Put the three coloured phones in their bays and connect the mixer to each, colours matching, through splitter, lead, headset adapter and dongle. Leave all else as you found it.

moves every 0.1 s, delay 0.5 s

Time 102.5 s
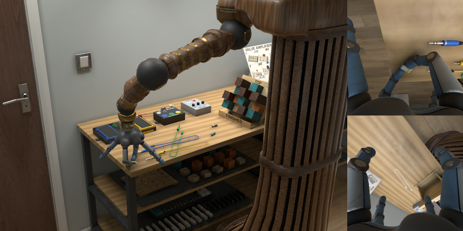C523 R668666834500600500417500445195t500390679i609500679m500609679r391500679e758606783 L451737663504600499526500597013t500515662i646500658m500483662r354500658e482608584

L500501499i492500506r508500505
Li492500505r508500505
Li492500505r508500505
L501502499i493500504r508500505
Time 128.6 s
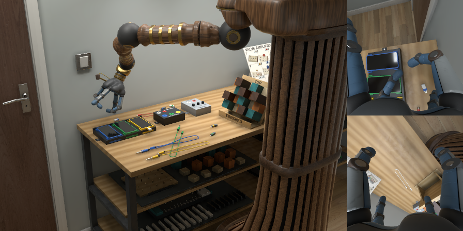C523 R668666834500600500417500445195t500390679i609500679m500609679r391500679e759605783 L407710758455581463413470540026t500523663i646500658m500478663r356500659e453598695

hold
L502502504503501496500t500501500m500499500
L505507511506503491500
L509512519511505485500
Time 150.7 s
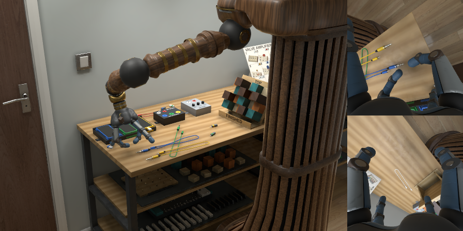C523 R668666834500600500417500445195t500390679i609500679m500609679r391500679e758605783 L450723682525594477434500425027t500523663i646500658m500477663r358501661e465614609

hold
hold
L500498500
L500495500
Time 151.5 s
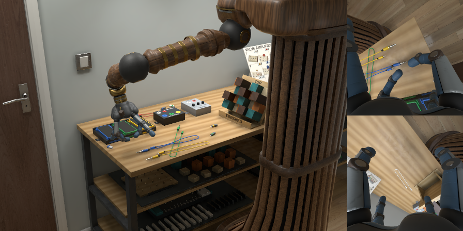C523 R668666834500600500417500445195t500390679i609500679m500609679r391500679e758605783 L451716681526594477434500425027t500523663i646500658m500477663r356500660e465609607

L467509519508497510500e499508504
L462514522509497512500e499511505
L462515523509497513500e500514505
L464514522509496512500e501515504
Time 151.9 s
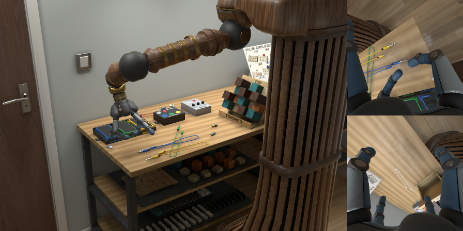C523 R668666834500600500417500445195t500390679i609500679m500609679r391500679e758605783 L449713682524595479435499424027t500523663i646500658m500477663r357500660e465607606

L471513517508497510500
L481513511506498507500
L490511506504499505500
L497508502
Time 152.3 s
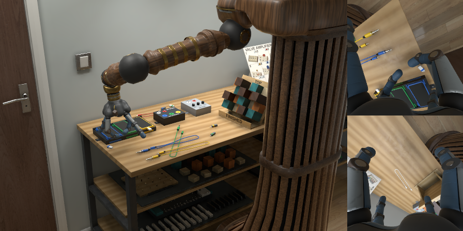C523 R668666834500600500417500445195t500390679i609500679m500609679r391500679e758606783 L435717691511599490438499421027t500523663i646500658m500477663r357500660e464610608

L500503500
hold
hold
hold
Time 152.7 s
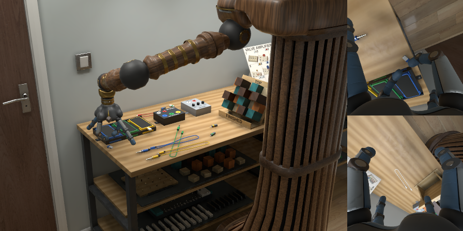C523 R668666834500600500417500445195t500390679i609500679m500609679r391500679e758605783 L422723699499600501442500419027t500523663i646500658m500477663r357500660e465617610

hold
hold
hold
hold
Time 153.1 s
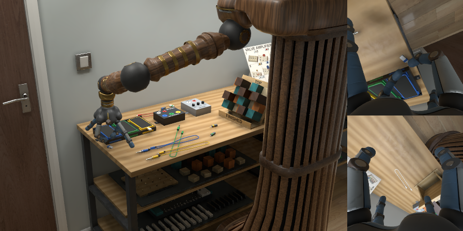C523 R668666834500600500417500445195t500390679i609500679m500609679r391500679e758605783 L421726700496600503442500418027t500523663i646500658m500477663r357500660e465618610

L503505498500501500500
L504511498500502500500
L504515498
L503516498500501500500
L502516498
L501514499
L501510500e498503505
L500505500e498500504
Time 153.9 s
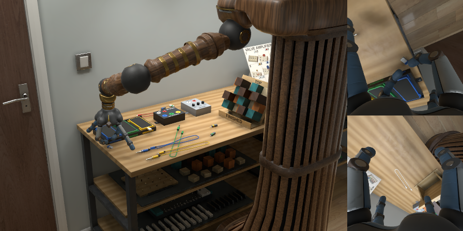C523 R668666834500600500417500445195t500390679i609500679m500609679r391500679e758605783 L422729700496600503441500420027t500523663i646500658m500477663r357500660e466620610

L500501499
Li499500501
hold
hold
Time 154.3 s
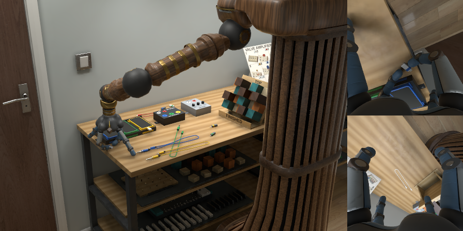C523 R668666834500600500417500445195t500390679i609500679m500609679r391500679e758605783 L422736700497600503440500420027t500523663i646500658m500477663r357500660e466624611

hold
L500500499
L500501499t500498500m500502500r497500498
Lt500496500i500501500m500504500
L501502499t500496501
Lt500496501m500504501
Lt500496501m500504501
Lt500496501m500504501
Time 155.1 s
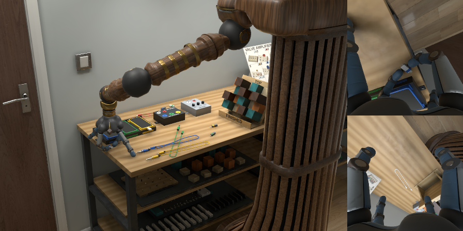C523 R668666834500600500417500445195t500390679i609500679m500609679r391500679e758605783 L422737700497600502440500420027t500523662i646500657m500477662r357500660e466624612

Lt500496501m500504501
Lt500497497i499500501m500506496r501500501
Lt500488489i494500505m500520483r506500505
L500502499t500479480i493500506m500531469r508500506
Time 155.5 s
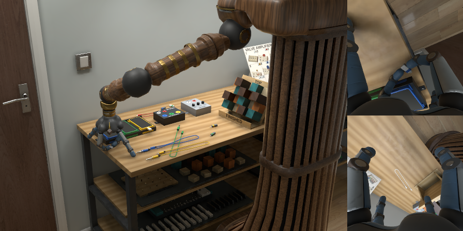C523 R668666834500600500417500445195t500390679i609500679m500609679r391500679e758605783 L422737699497600502440500420017t500518662i646500657m500481662r354500658e466624612

Lt500477479m500533466r508500506
Li492500506m500534466r508500506
L501501500r508500506
Li492500506r508500505
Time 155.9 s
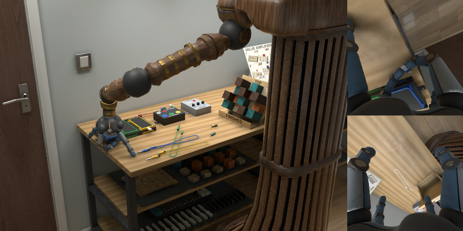C523 R668666834500600500417500445195t500390679i609500679m500609679r391500679e758605783 L422737700497600502440500420011t500515662i646500657m500484662r355500658e466624612

L500502500r508500505
Li492500506r508500505
Lr508500505
Lr509500504
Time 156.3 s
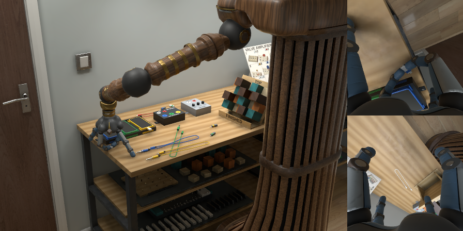C523 R668666834500600500417500445195t500390679i609500679m500609679r391500679e758605783 L422737699497600502440500420009t500513661i644500659m500485661r364500665e466624612

Lr509500504
hold
hold
L500501500t500480482i492500506m500531470r503500502
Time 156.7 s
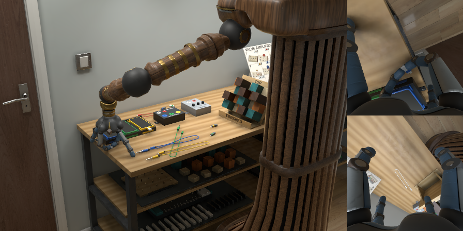C523 R668666834500600500417500445195t500390679i609500679m500609679r391500679e758605783 L422737699498600501440500420009t500513661i643500659m500485661r374500672e466624613

L500499500501500501500t500483486m500527476r505500503
L500495500t500486489m500523481r507500503
L501491500500500501500t500490492i492500506m500518486r509500503
L502485501500501501500t500493495i492500505m500512491
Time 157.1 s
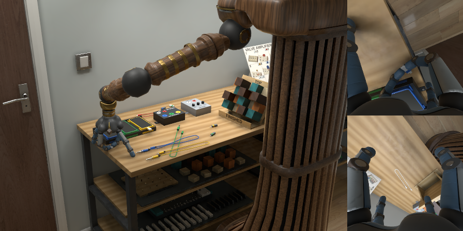C523 R668666834500600500417500445195t500390679i609500679m500609679r391500679e758605783 L422737699498600501440500420009t500513661i643500660m500485661r384500676e466624613

L503481502501503501500t500497498i492500505m500507496r503500501
L508480504502508501500t500498499i492500505m500505497r497500499
L514481508504514502500t500498499i493500504m500504498r494500498
L517486512504517504500i495500503m500503498r491500497
L517493514504518504500t500498498i497500503m500502498r490500496
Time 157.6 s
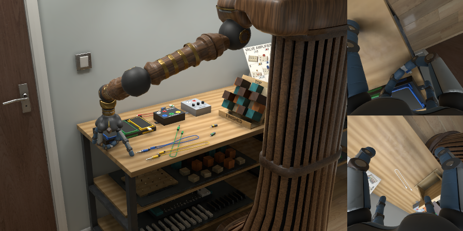C523 R668666834500600500417500445195t500390679i609500679m500609679r391500679e758605783 L422735699498600501440499420009t500514661i636500665m500485661r390500679e465623612

L512502512503513503500i499500502r489500495
L506508508502507501500t500499499i500500501m500502499r490500495e499503503
L502511505502503500500i502500499r491500495e498504505
L499510502501501500500i504500497r493500496e499506505
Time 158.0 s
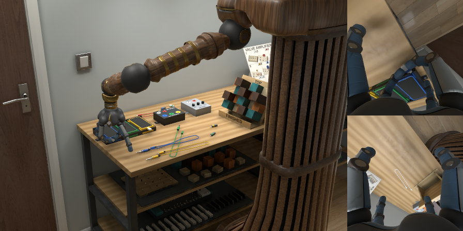C523 R668666834500600500417500445195t500390679i609500679m500609679r391500679e758605783 L425727702496600504431500428011t500515663i627500670m500485662r391500679e466619609

L499507501i505500497r494500496
L500504501i505500497r495500497
L501503500i504500498r496500498
L500501500i503500498r497500498
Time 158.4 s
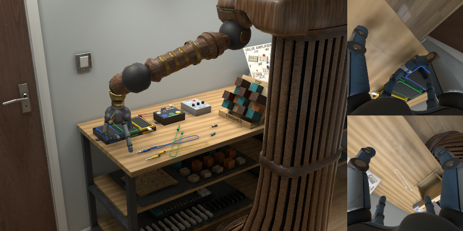C523 R668666834500600500417500445195t500390679i609500679m500609679r391500679e758605783 L431727707493599510418500443011t500515662i625500673m500484662r378500674e466619608

hold
Lr499500499
Li501500499
Lr499500499
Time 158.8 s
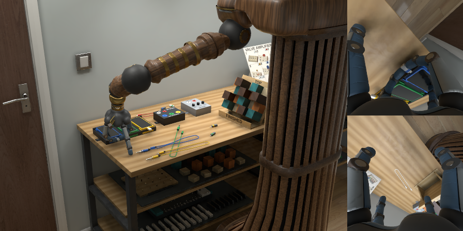C523 R668666834500600500417500445195t500390679i609500679m500609679r391500679e758605783 L430731708493599511417500444012t500515662i630500670m500484663r371500670e466621610

hold
hold
hold
hold
L500499501
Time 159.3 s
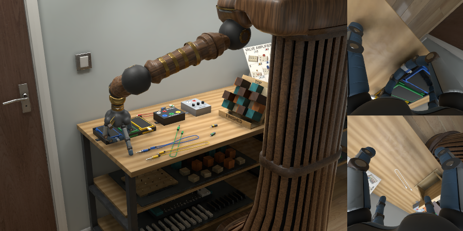C523 R668666834500600500417500445195t500390679i609500679m500609679r391500679e758605783 L430731709493599511417500444012t500515662i633500667m500484663r367500667e466621610

L499499502
hold
L499499501
hold
L500500501
L500500500
hold
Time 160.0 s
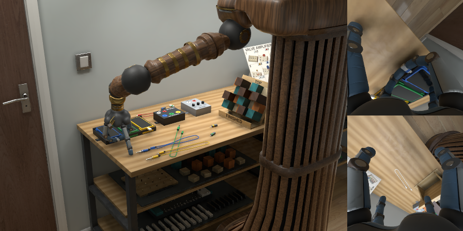C523 R668666834500600500417500445195t500390679i609500679m500609679r391500679e758605783 L430731709493599511417500444012t500515662i633500667m500484663r367500667e466621610

hold
hold
hold
hold
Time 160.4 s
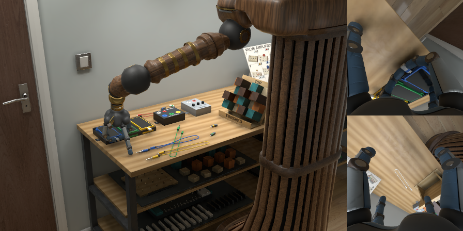C523 R668666834500600500417500445195t500390679i609500679m500609679r391500679e758605783 L429731710493599511417500444012t500515662i633500667m501484663r367500667e465621611

hold
L500499500t500493495i501500499m499511492r499500500
L500499501t500485487i499500501m499523480r501500501
L500500501t500477479i494500504m499533467r505500504
L499500501t500477478i492500505m499534465r508500505
L499500502t500477479i492500505r508500505
L498500503i492500505r508500505
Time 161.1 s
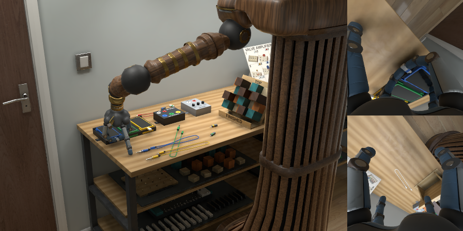C523 R668666834500600500417500445195t500390679i609500679m500609679r391500679e758605783 L429731710493599511417500444012t500515662i633500667m501484662r367500667e465621611

L497501504i492500505r508500505
L497501505i491500505r508500505
L496502505
L496503506r508500505
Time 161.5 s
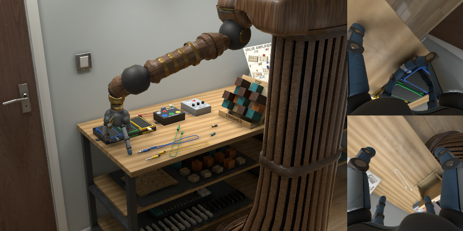C523 R668666834500600500417500445195t500390679i609500679m500609679r391500679e758605783 L429731710493599511417500444009t500513661i629500670m501485661r369500669e465621611

L496503506t500477478i492500504r508500504
L495503507
L495504507
Li492500504r508501504
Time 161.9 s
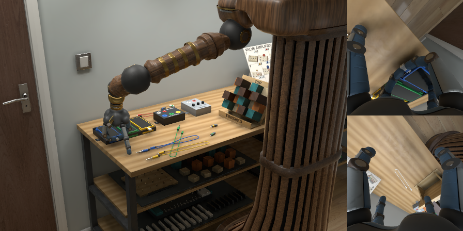C523 R668666834500600500417500444195t500390679i609500679m500609679r391500679e758605783 L428731711493599511417500444009t500513661i626500672m502485662r372500671e465621612

Li492500504r509501504
hold
hold
L497505506
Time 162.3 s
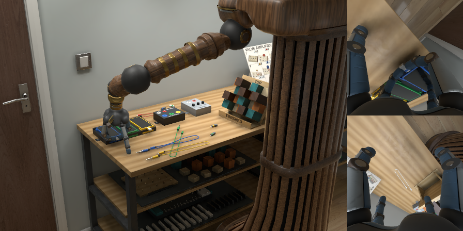C523 R668666834500600500417500444195t500390679i609500679m500609679r391500679e758605784 L428731711493599511417500444009t500513661i625500673m504485662r375499672e465622613

L496505507i491500504r506500503
hold
hold
Li493500504
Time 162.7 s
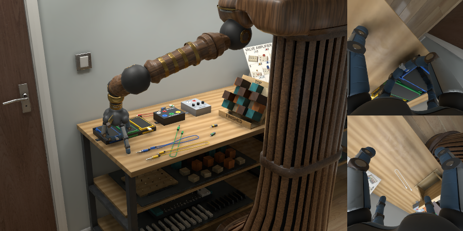C523 R668666834500600500417500445195t500390679i609500679m500609679r391500679e758605783 L428731712493599511417500444009t500513661i624500673m505485661r377500673e464622613

hold
L497505505t500482484i495500503m496528475r503500502
L499504503t500493495i498500501m498511493r501500501
L500503500t500501500i500500499m500500501r501500500
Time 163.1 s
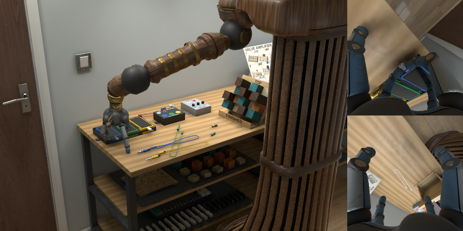C523 R668666834500600500417500445195t500390679i609500679m500609679r391500679e758605784 L427731712492599511417500444009t500513662i624500673m505485661r378500673e464622613

L500504500t500501500i499500500m500499500r501500500
Lt500502500i499500500m500498500r501500500
Lt500502499i499500501m499497499r500500501
L501503500t500506499i501500500m498494499r496500498
Lt500507500i510500494m497494500r491500495
Lt500505501i515499491m496496501r485500491
Lt500501501i516499489r486500491
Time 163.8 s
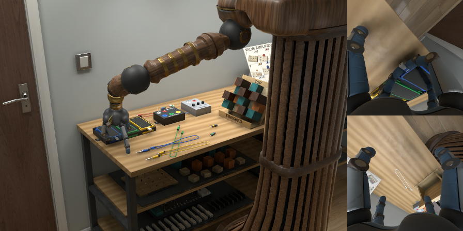C523 R668666834500600500417500445195t500390679i609500679m500609679r391500679e758605783 L427731712492599511417500444012t500515662i625500672m506484662r378500673e464622613

Li514500489m498500501r482500486
Li506500495m499500501r490500492
L501497499r495500496
L501494500
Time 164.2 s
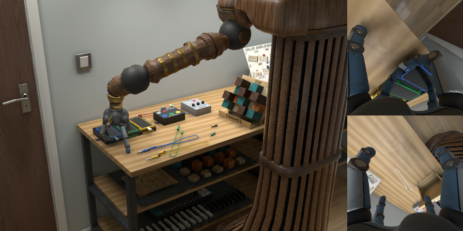C523 R668666834500600500417500445195t500390679i609500679m500609679r391500679e758605783 L427731712493599511417500444022t500521662i628501670m504479661r373500671e464622613

L501488500
L502483502500499500500
L506482510500495500500
L511485521500490499500
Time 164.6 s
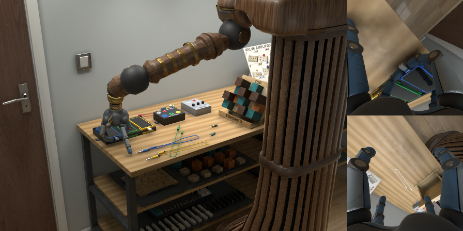C523 R668666834500600500417500445195t500390679i609500679m500609679r391500679e758605783 L427732712493599511417500444025t500522663i645500658m501478663r354500657e464622614

L517491534500484498500e488505528
L521496543499479498500
L524499547499478498500
L524498548500477498500
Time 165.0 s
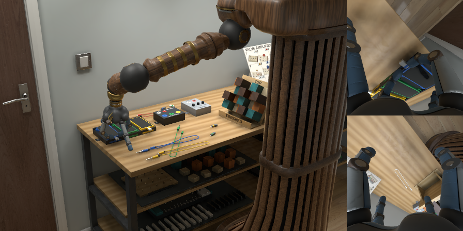C523 R668666834500600500417500445195t500390679i609500679m500609679r391500679e758605783 L428727713493599511418500443025t500522663i646500657m501478663r354500657e464620613

L525499548500476498500
L525499548500477498500e494516547
L524499548500477498500e496514549
L524499548500476498500e499515549
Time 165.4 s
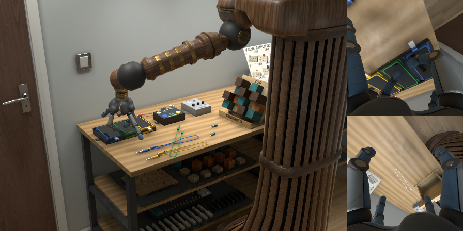C523 R668666834500600500417500445195t500390679i609500679m500609679r391500679e758605783 L434723727493599508433501426025t500522663i646500657m501478663r354500657e460622623

L525499549500477499500e501514550
L525499549501477499500
L524499548501477499500
L524499547500477499500
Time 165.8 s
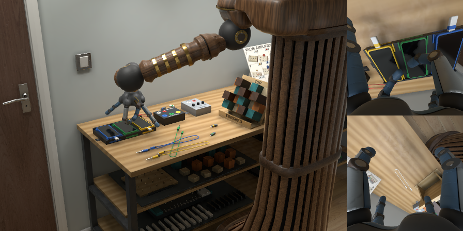C523 R668666834500600500417500445195t500390679i609500679m500609679r391500679e758605783 L445722748494600505464502407025t500522663i646500657m500478663r354500657e457630643

L524499548500476500500e511507554
L524499548500476500500e513504554
L524500548500477500500e516505554
L524500547500477500500e519504553
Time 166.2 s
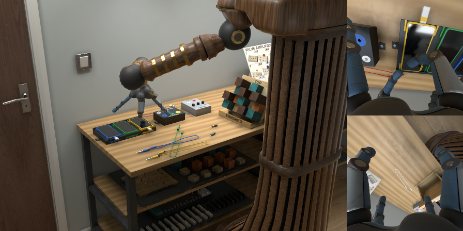C523 R668666834500600500417500445195t500390679i609500679m500609679r391500679e758605783 L456722770495600502501503400025t500522663i646500657m500478663r354500657e457636665

L523499547500477500500e522502552
L522500545501479500500e523500548
L518504535501483501500
L512506524501488501500
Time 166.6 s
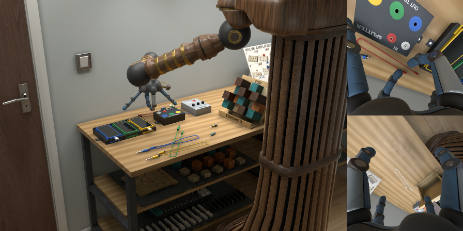C523 R668666834500600500417500445195t500390679i609500679m500609679r391500679e759605783 L467722792496600499537501407025t500522663i646500657m500478663r354500657e463640689

L506507512501493500500
L501506504
hold
hold
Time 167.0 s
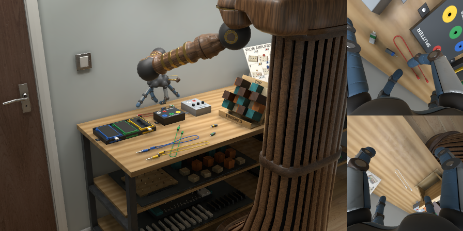C523 R668666834500600500417500445195t500390679i609500679m500609679r391500679e759605783 L478723813497600496567499426025t500522663i646500657m500478663r354500657e472641712

hold
hold
hold
hold
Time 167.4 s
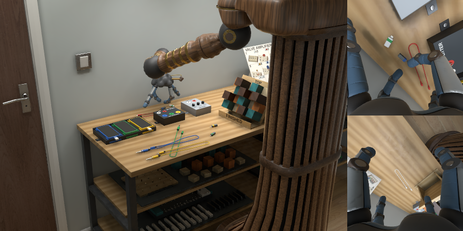C523 R668666834500600500417500445195t500390679i609500679m500609679r391500679e759605783 L482726820498600496576499435025t500522663i646500657m500478663r354500657e478642719

hold
hold
hold
hold
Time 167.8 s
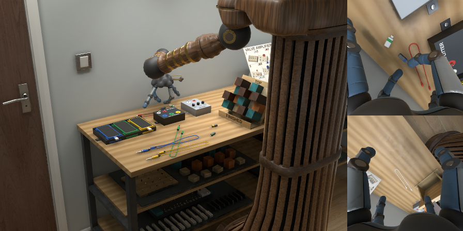C523 R668666834500600500417500445195t500390679i609500679m500609679r391500679e759605783 L482726821497600496576500435025t500522663i646500657m500478663r354500657e477642719

L499500498
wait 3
L502504501500498500500
L504510503500497500500
L504514503500497501500
L502515503501498501500
